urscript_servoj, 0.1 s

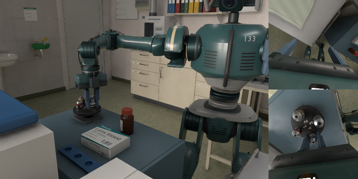R joints 50 95 -51 111 92 -87 145, 345 -468 71, 1 0 -100, -80 60 -1, 23. L joints 126 27 -105 79 -59 99 -129, 484 133 284, 0 0 -100, 0 -100 0, 110. Torso joints 422. Base. Camera 1029 -10 381, -88 -36 -30, -38 92 0
servoj([0.8709, 1.6504, -0.8908, 1.9393, 1.6100, -1.5266, 2.5253]) # right
rq_move(201) # right
servoj([2.2005, 0.4667, -1.8259, 1.3853, -1.0323, 1.7197, -2.2542]) # left
rq_move(0) # left
set_torso([0.422])
set_base([0.000, 0.000, 0.0000])

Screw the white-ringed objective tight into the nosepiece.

servoj([0.8632, 1.6539, -0.8790, 1.9442, 1.6091, -1.5268, 2.1094]) # right
rq_move(166) # right
servoj([2.2010, 0.4688, -1.8258, 1.3881, -1.0324, 1.7191, -2.2535]) # left
set_base([0.000, 0.000, 0.0002])
